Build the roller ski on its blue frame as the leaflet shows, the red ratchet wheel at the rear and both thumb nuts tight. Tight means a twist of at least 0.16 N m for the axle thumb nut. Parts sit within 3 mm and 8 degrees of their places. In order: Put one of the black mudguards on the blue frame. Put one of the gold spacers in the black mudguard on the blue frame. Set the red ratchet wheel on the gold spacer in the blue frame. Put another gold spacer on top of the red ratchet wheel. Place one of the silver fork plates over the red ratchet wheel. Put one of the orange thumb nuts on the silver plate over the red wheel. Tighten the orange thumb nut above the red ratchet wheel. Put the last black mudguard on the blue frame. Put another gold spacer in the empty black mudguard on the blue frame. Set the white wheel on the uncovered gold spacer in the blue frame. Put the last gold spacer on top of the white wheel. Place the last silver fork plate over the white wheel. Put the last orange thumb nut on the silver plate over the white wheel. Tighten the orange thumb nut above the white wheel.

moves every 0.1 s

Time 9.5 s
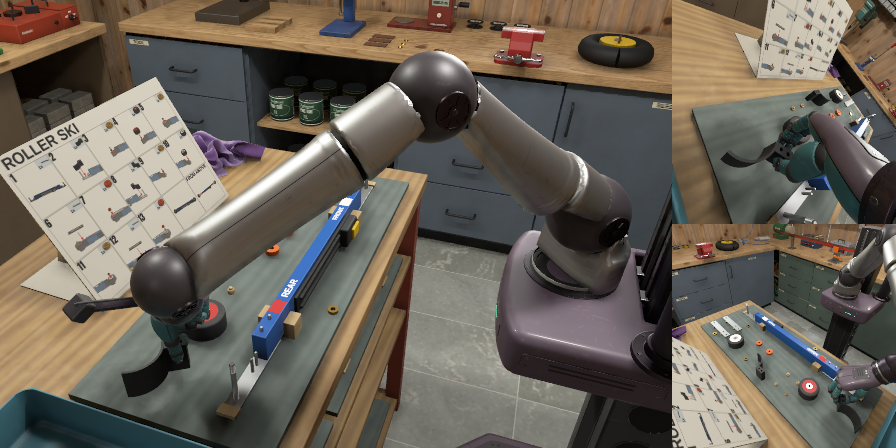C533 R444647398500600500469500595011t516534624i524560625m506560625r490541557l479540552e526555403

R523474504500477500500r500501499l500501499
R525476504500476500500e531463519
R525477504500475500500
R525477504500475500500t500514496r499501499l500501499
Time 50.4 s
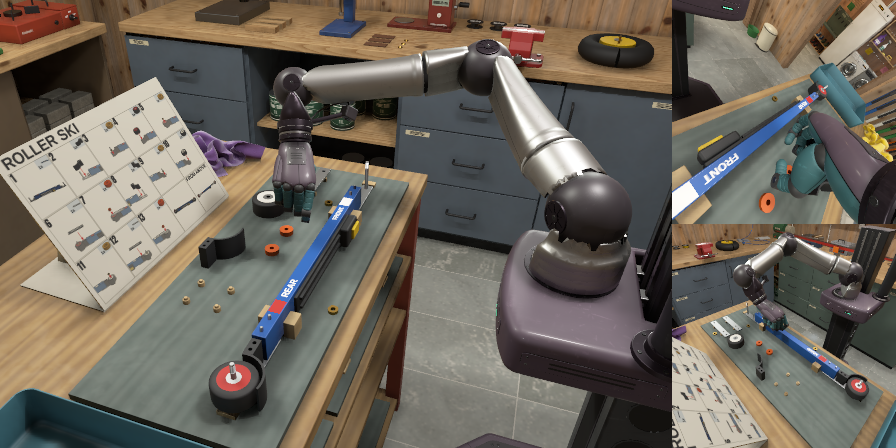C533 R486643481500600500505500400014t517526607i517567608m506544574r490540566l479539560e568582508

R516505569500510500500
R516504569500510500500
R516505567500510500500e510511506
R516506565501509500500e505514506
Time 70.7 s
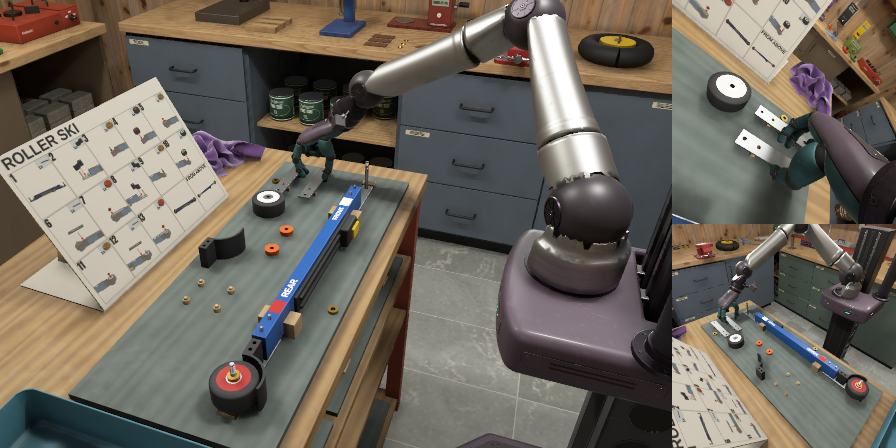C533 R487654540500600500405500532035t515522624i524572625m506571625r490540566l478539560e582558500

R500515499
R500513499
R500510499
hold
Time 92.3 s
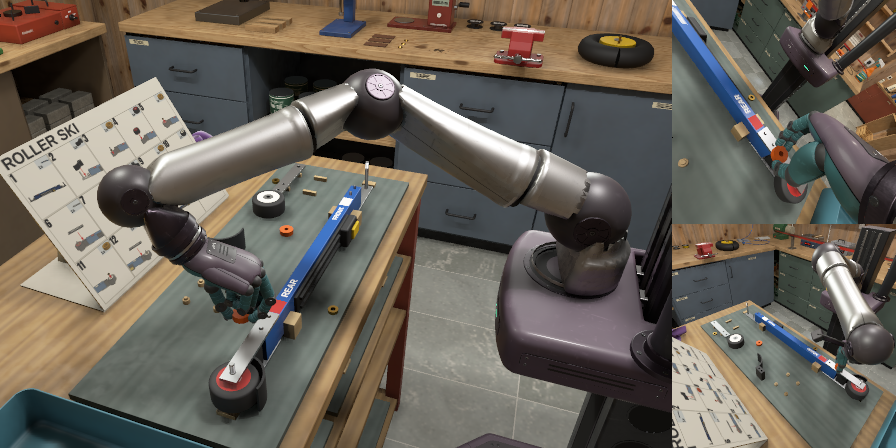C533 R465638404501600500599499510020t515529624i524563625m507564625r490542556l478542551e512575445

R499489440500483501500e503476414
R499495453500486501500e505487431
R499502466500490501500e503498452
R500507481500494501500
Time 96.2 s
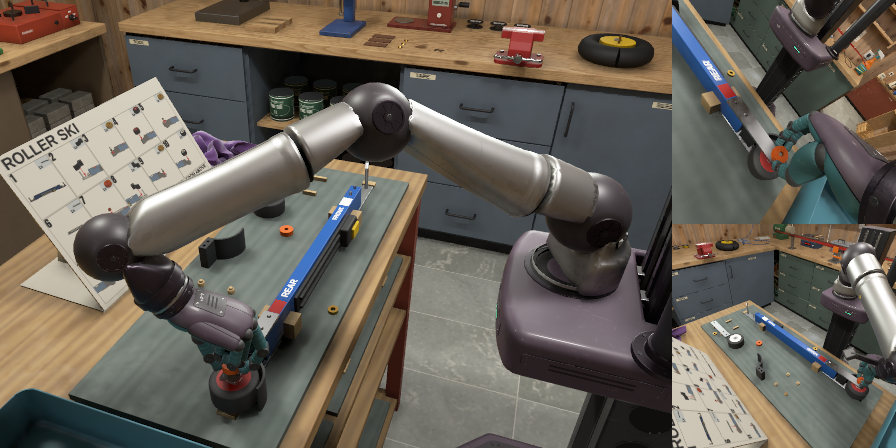C533 R465644387500600501600500499020t515529624i524563625m507564625r490542556l478542551e512571422

R501500501499571500500t503513497i498493498r500501500
R501499500499573500500
R502499500499573500500
R501499501499573500500
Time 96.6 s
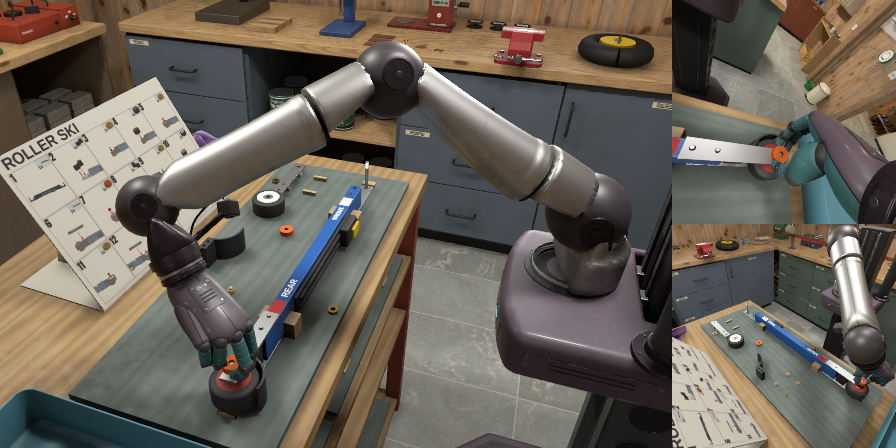C533 R465644387500600501575501434020t516528624i524563625m507563625r490543556l478542551e517563437

R502499501499574500500
R502500501499574500500t502515496m499494498e544451515
R502500501499574500500
R502500501500573501500
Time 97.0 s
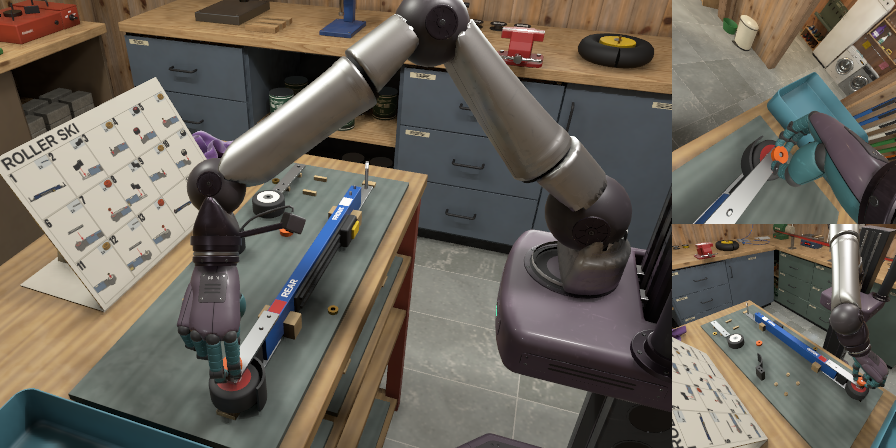C533 R465644387501600501491501400020t516528624i524562625m506563625r490543556l478542551e531547443

R502500501500572501500
R502500501500567501500
R502500501500562501500
R502500501500555501500
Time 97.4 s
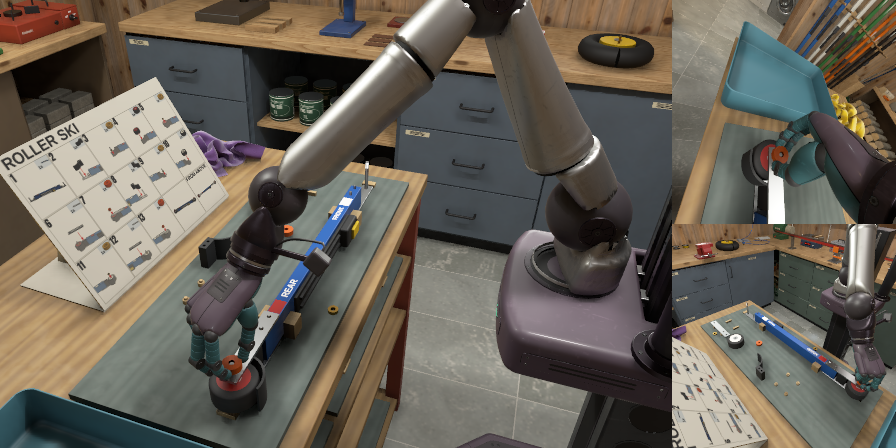C533 R465644387501600501425501434020t515528624i524562625m506563625r490543556l478542551e544535434

R502500501500547501500
R502500501500540501500e525493435
R502500501500536501500
R502501500501535501500e525506429
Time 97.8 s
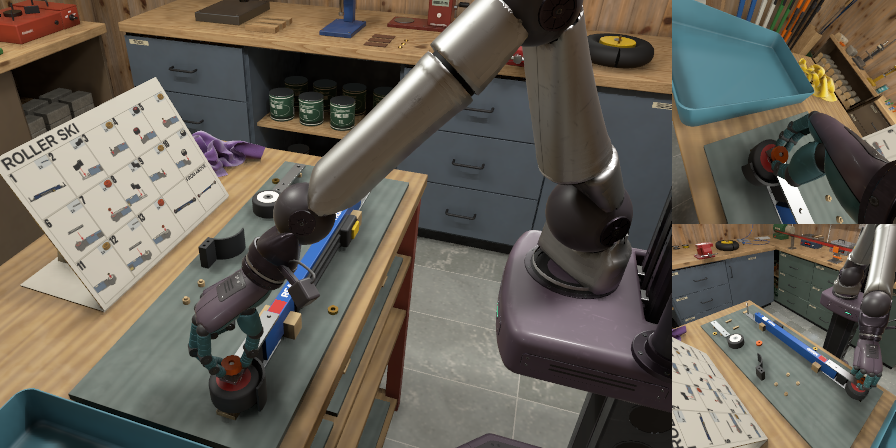C533 R465644387501600500403501474020t516529624i524563625m506563625r490543556l478542551e552531413

R502500500501536500500
R502500500501537500500e527520423
R502500500501538500500t501514496
R502501501501543500500
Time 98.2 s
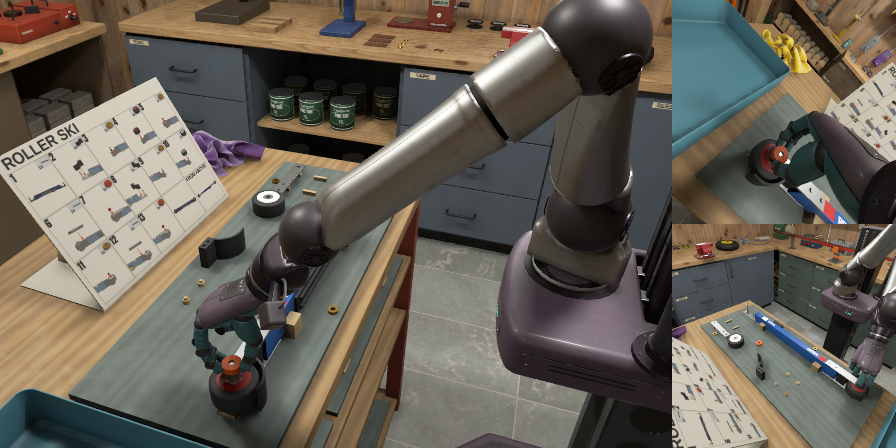C533 R465644387501600500401501516019t515529624i524563625m506563625r490543556l478542551e561536390

R502500501501553501500
R502500500501563501500e516565419
R502499500501570501500
R501500500501573500500
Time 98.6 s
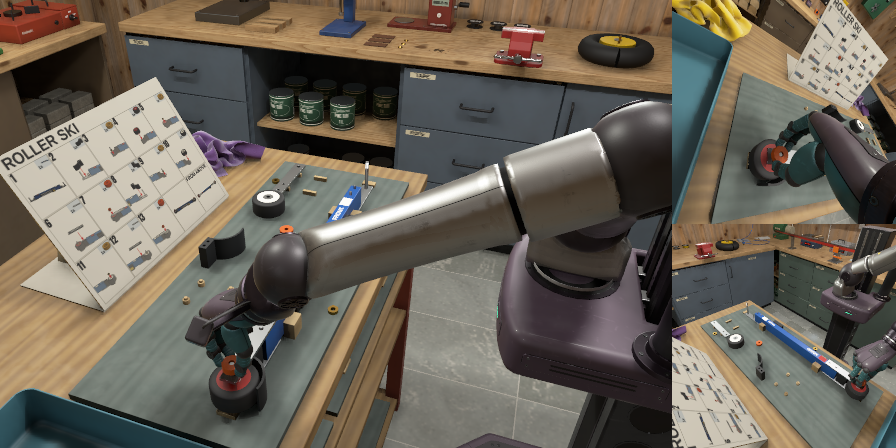C533 R465644387500600499435501576020t515529624i524563625m506563625r490543556l478542551e567554364

R501500500501573500500
R501500500501573500500
R502500500501573499500
R502500500501573499500
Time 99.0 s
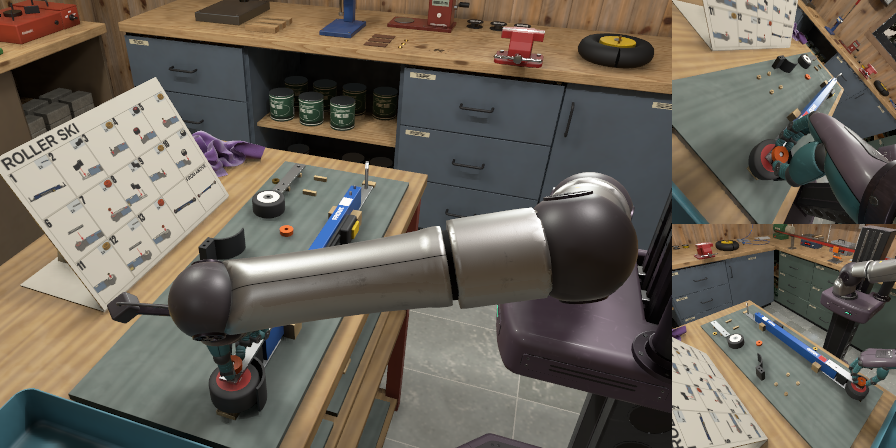C533 R465644387499600500512501599020t514529624i524563625m506564625r490543556l478542551e554573358

R502500500500573499500
R502500500500570499500
R502500500499562499500
R502501501499554499500e456497545
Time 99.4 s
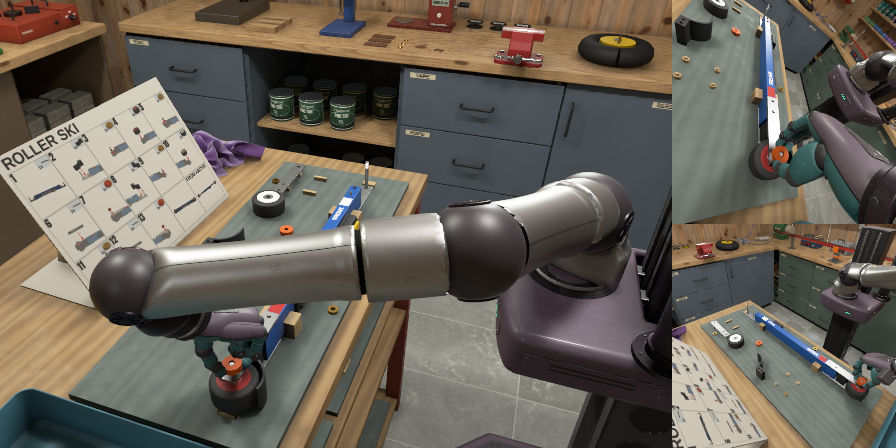C533 R465644387499600501572500569019t514529624i524563625m506564625r490543556l478542551e535581367

R502500500499545499500e465482549
R501499500499530499500
R501499500499516499500
hold
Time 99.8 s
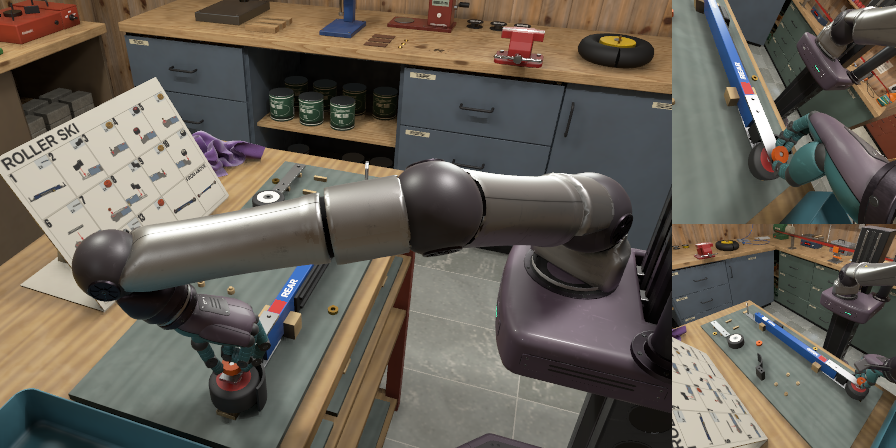C533 R465644387500600501594500534020t514529624i524563625m506564625r490543556l478542551e526577380

hold
hold
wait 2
Rt502510498i499495499m500495499
Rt501503500i500499500m500499500
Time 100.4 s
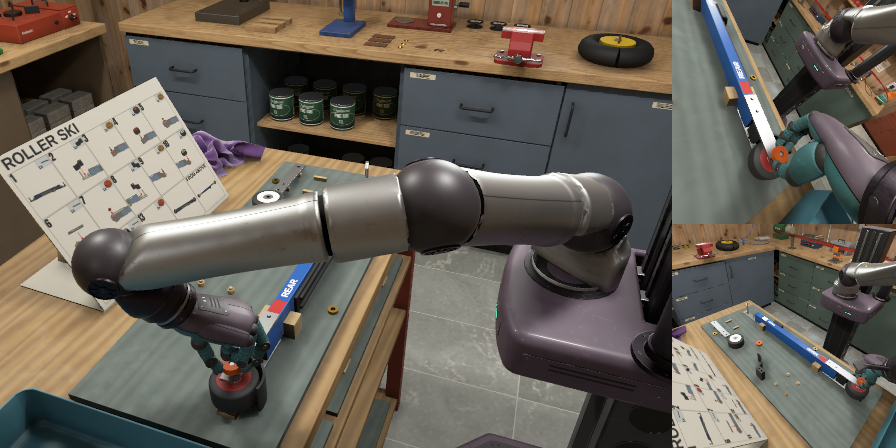C533 R465644387500600500594499534020t515529624i524563625m506564626r490543556l478542551e526577380

Rt500499500i500501500m500501500
Rt500497500i500503500m500503500
Rt500495500i500506500m500506500
Rt500494500i500507500m500506500r500500503l500500503
Rt500497500r500499504l500499504
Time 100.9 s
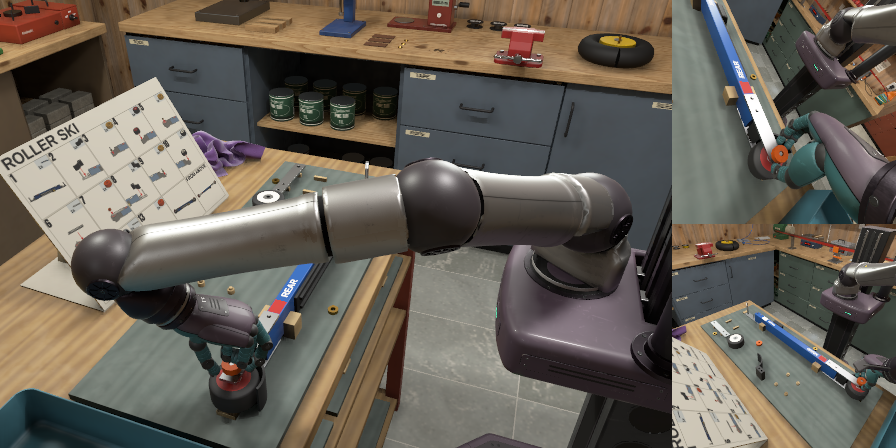C533 R465644387500600500594500534031t515524624i524569626m506570626r490543556l478542551e526577380

R502499501i500502500m500501500r500498507l501497506
R502499501500495501500r500499504l501498503
R502499501500475501500r499500503
R502499500500453501500r500500502l500500502
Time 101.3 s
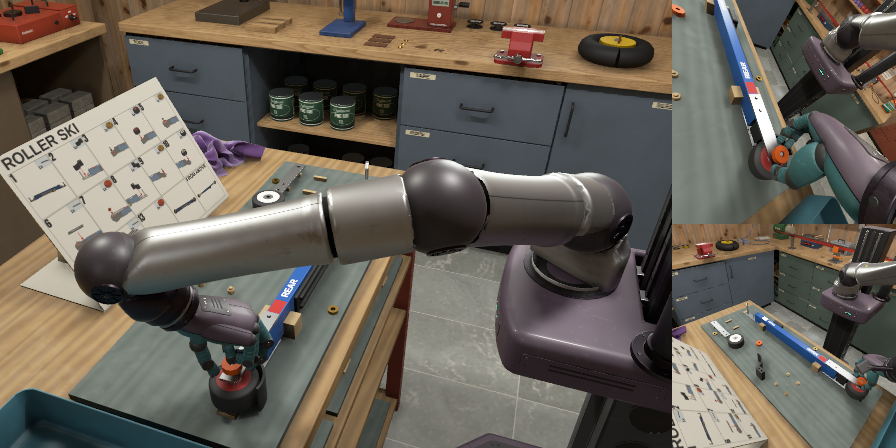C533 R465644387500600500589500546033t515523624i524571626m506571626r490542563l479540556e527576379

R502499500500436500500r500500502
R501498500500429500500r500500502
R501498501501427500500r500499502l500500501
R501498501501427500500
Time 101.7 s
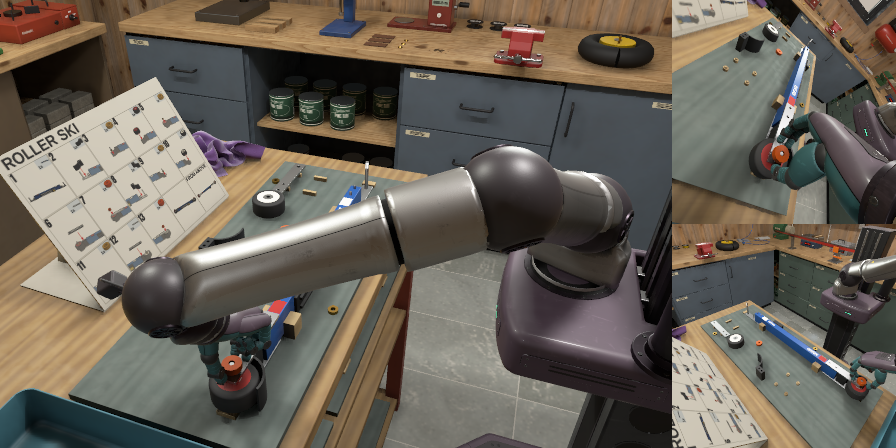C533 R465644387500600499540501592033t515523624i524571626m506571626r490541565l478540558e541567370

R502498501501427500500
R502498501501427500500l501499501
R502498500501427501500
R502499500501426501500
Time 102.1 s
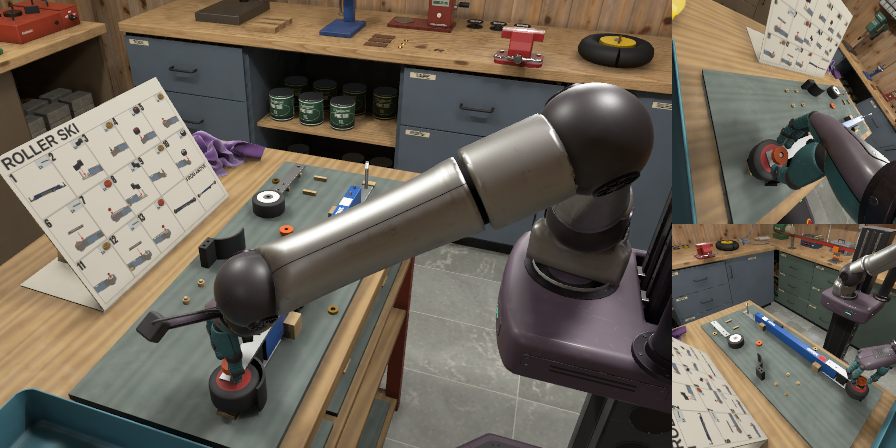C533 R465644388501600499450501587033t515523624i524571626m506571626r490540566l479539560e557552370

R502500500500426501500
R502500500500429501500
R502499500500438501500
R502498499499448502500
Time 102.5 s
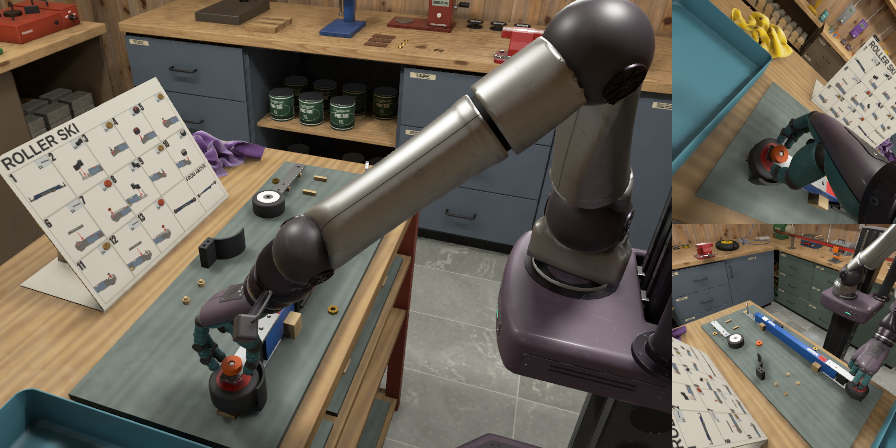C533 R465644388502600500406502535033t515523624i524571626m506571626r490540566l479539560e560538387

R502498499499455501500
R501498500499460501500e480485567
R501497501499463501500
R501497501499466501500
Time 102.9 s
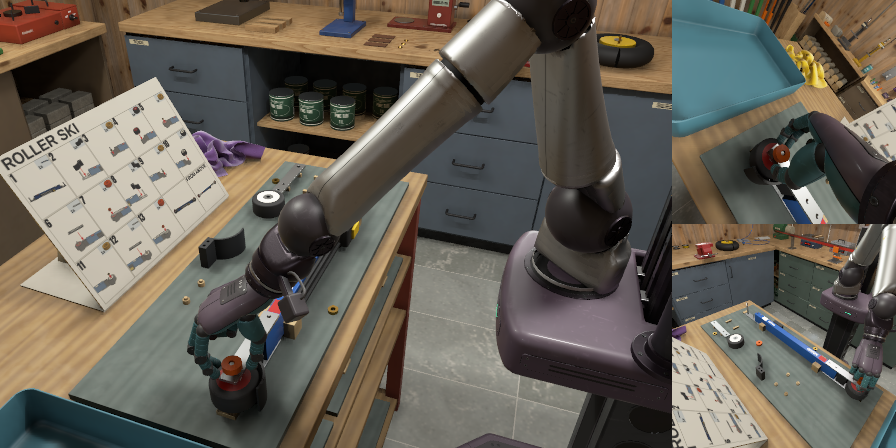C533 R465645387501600501402502482033t515523624i524571626m506571626r490540566l479539560e554532408

R500497501499467501500e478501570
R500497501499467501500
R500497501499463500500e476514571
R500497500499459500500
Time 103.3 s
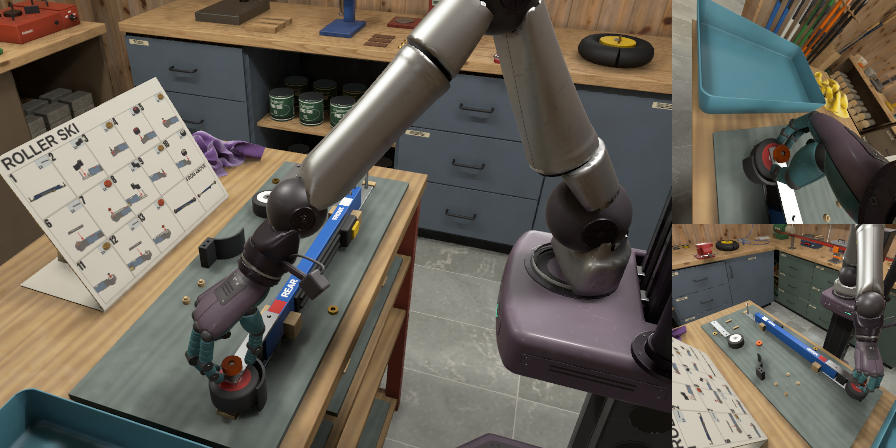C533 R465645387501600502416502446033t515523624i524571626m506571626r490540566l479539560e547533431

R500497500498454500500e472530574
R500497500498446500500
R500496501498438500500
R500497502498431500500
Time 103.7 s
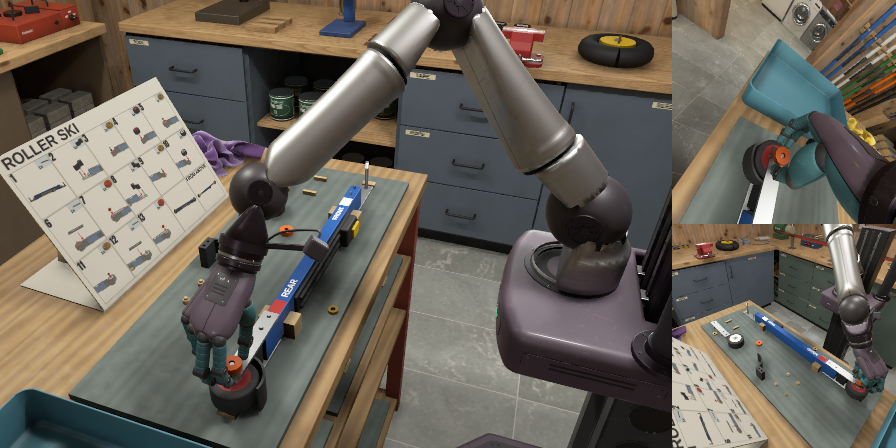C533 R465644387500600502463502407033t515523624i524571626m506571626r490540566l479539560e537545453

R500497503498428500500
R500498503498427499500
R501499502499427499500
R501500502499427499500
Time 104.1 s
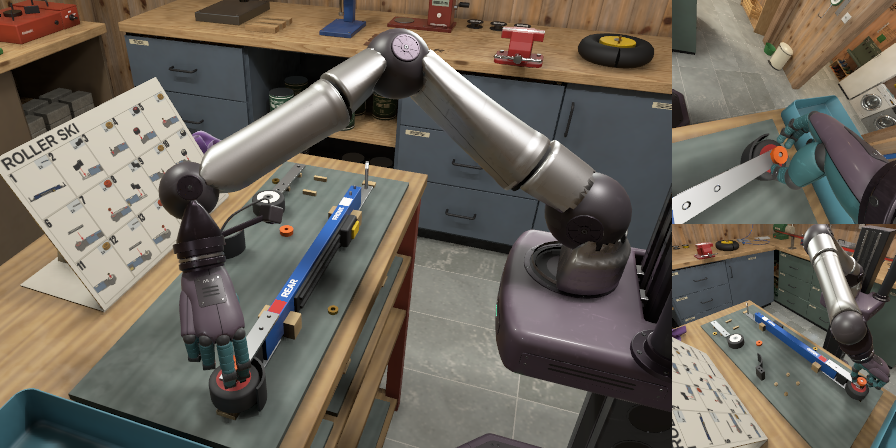C533 R465644387499600501544501410033t515523624i524571626m506571626r490540566l479539560e522564458

R501500502500427499500
R501499501500427499500
R502499501501427499500
R502499501501428499500
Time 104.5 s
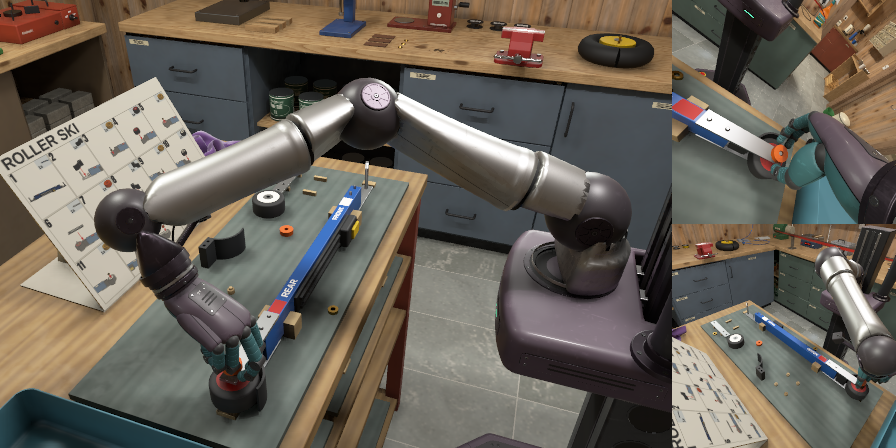C533 R465644387499600499592501462033t515523624i524571626m506571626r490540566l479539560e511577442

R502499501501430499500e494506442
R502498501501448499500
hold
hold
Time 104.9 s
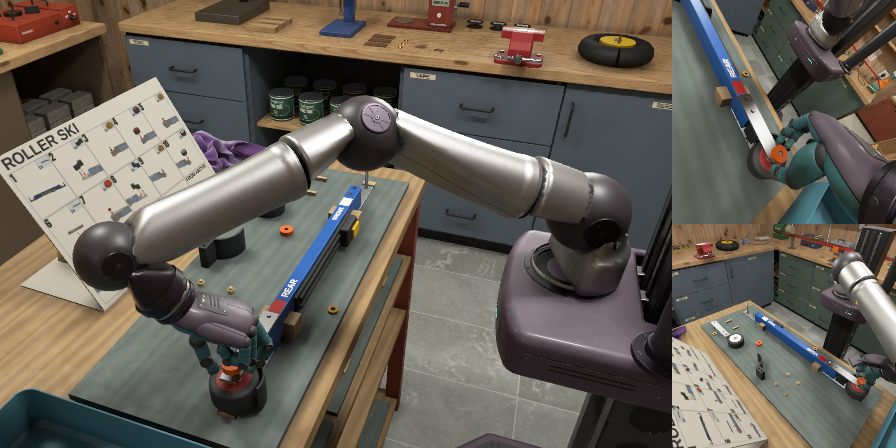C533 R465644387500600499597500526033t515523624i524571626m506571626r490540566l479539560e510577427

R501499502501497500500
hold
hold
hold
Rt500505500i500494500m500494500
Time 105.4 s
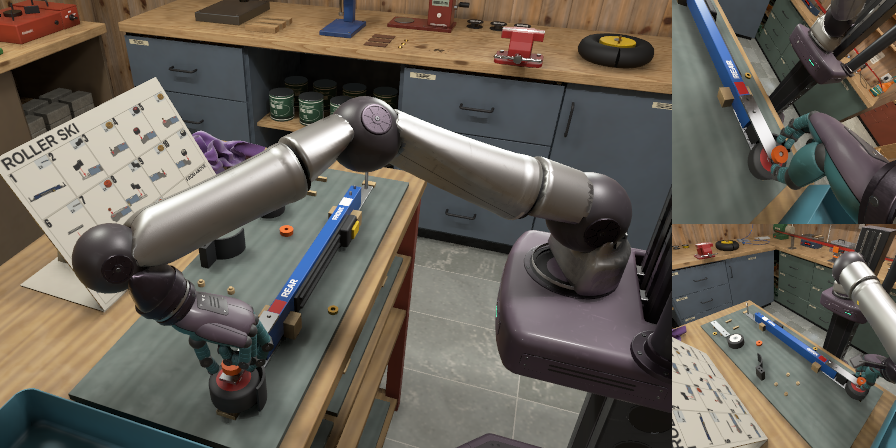C533 R465644387500600500596500527033t515523624i524571626m506571626r490540566l479539560e510577427

hold
Rt500505500i500494500m500494500
Rt500505500i500494500m500494500
Ri500494500m500499500
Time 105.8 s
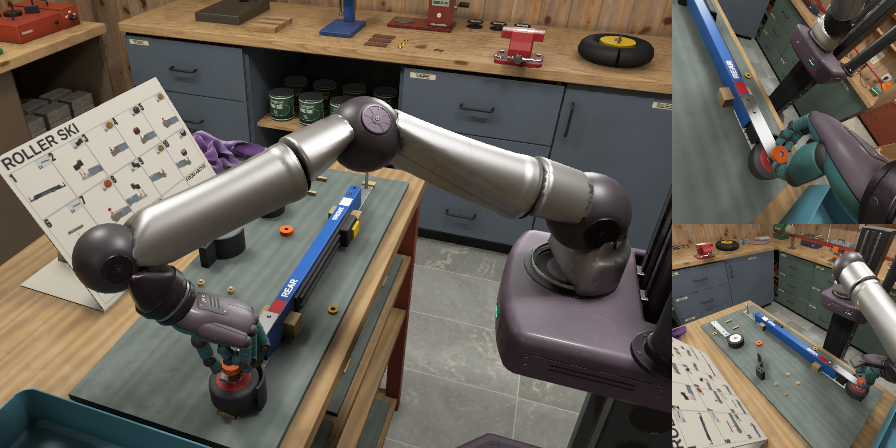C533 R465644387500600500596500527023t515527624i524565626m506565626r490540566l479539560e510577427

Rt500502499i499498499m500498498
Rt501507498i499496499m500496498r500500499l500500499
Rt501513496i498494497m500493497r500500497l500500497
R502499500500510500500t501510497i499495498m500494498l501500497
R502499500500532500500t501509498r500500497
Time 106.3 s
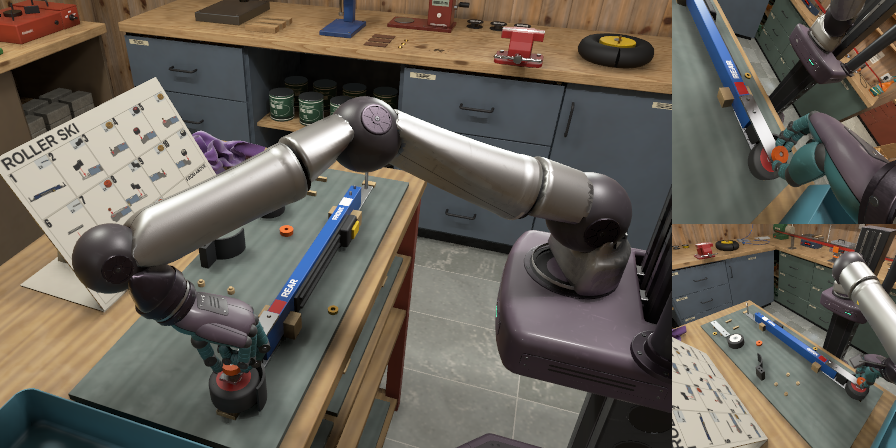C533 R465644387500600500597500525020t515529624i524563625m506564625r490540564l479539557e510577427

R502499500500553500500r500500497l501501497
R501499500499567500500
R501499500499571500500t501510498i499495499r500500497
R501499500499573500500t501511497i499494499m500494498r500500497l500500498
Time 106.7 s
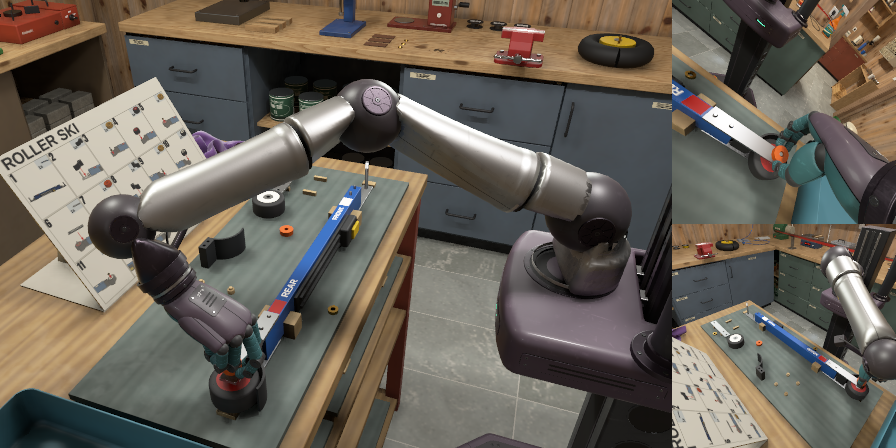C533 R465644387499600501592501461020t515529624i524564625m506564625r490540561l479540554e512574439

R501499500499573500500t501513497m500493498l500500498
R501499500499573500500t501513496i499493498r500501497l500500498
R501499500499573500500l500501498
R501499501499573500500t501512497i499494498m500495498
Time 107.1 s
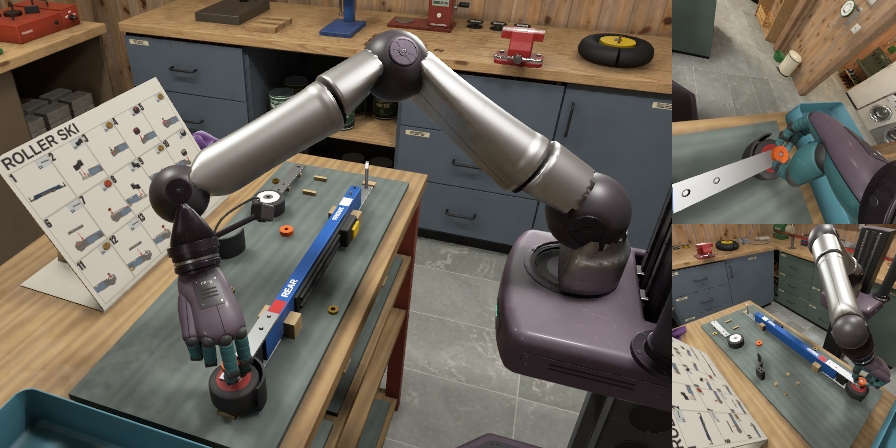C533 R465644387500600501533501406019t515528624i524563625m506563625r490541557l479540552e522561455

R501499501499573501500t501510497i499496498m500496498r499501499
R502499501499573501500t502512497i498496499l500501499
R502499501499569501500t502514497i498495499m500495498r499501499
R502499501500561501500m500494498r500502499
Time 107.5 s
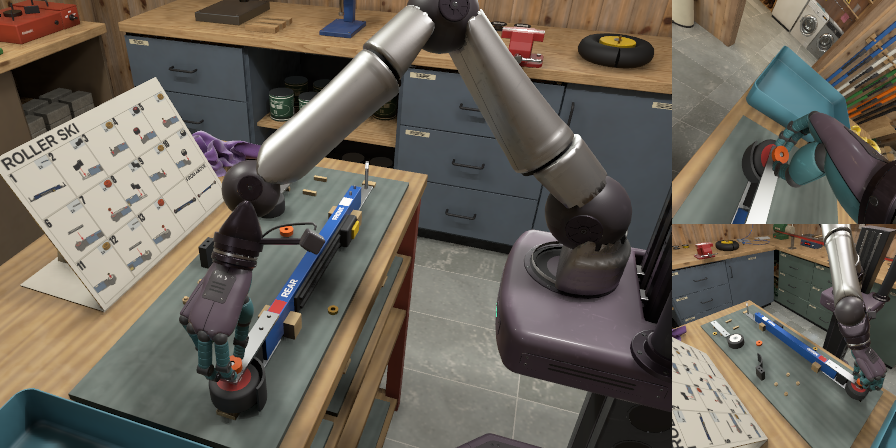C533 R465644387501600500453501412020t514529624i524563625m506564625r490542556l478541551e537544452

R501500501500553501500t503514496i499493498
R501500500501547501500m500493497
R501499500501541501500e526480426
R501499500501536501500
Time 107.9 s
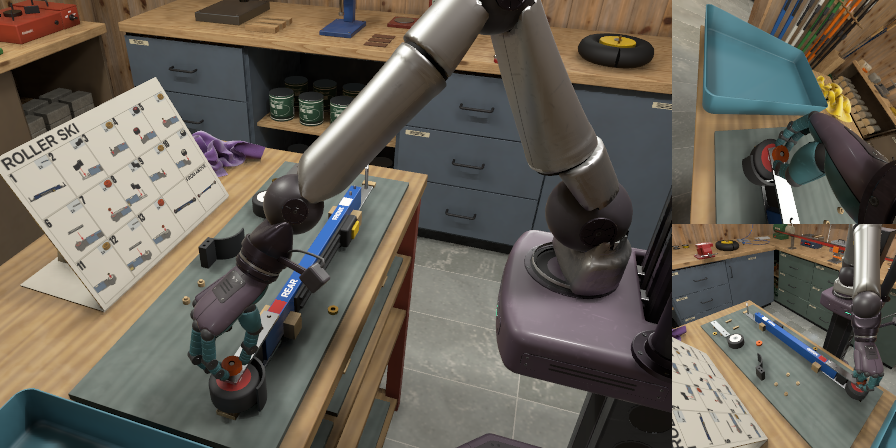C533 R465644387501600500413501451019t514530624i524563625m506564625r490543556l478542550e547533429

R501499500500533501500
R501499500500532501500e524500429
R501499500501533500500
R501499500501535500500e524512428
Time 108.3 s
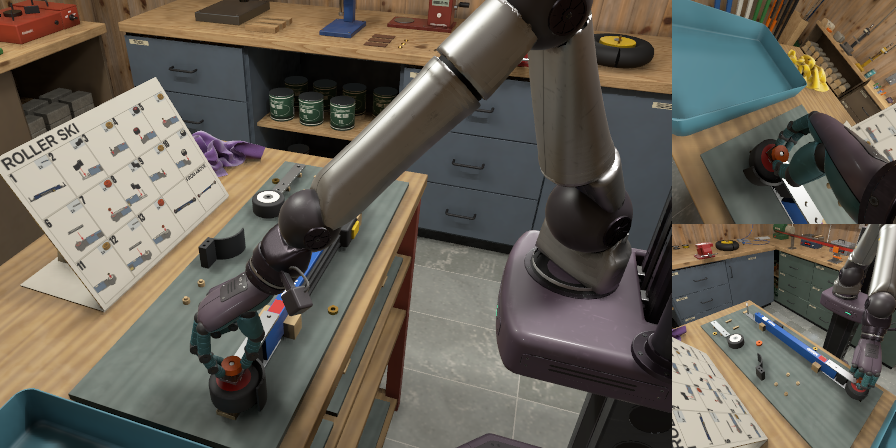C533 R465644387501600499401500488019t515530624i524563625m506564625r490543556l478542550e555532407

R501499500502537500500e523517430
R501499500502539500500
R501499500502549500500
R501499500502559500500
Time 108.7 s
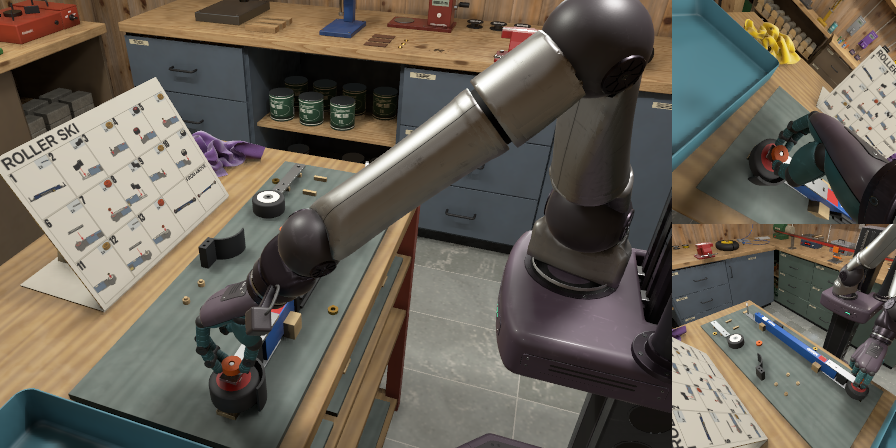C533 R465644387501600498403501525019t515530624i524563625m506564625r490543556l478542550e562538386

R501499500502568500500
R501498500502571500500
R501499500502572500500
R501499499502572499500
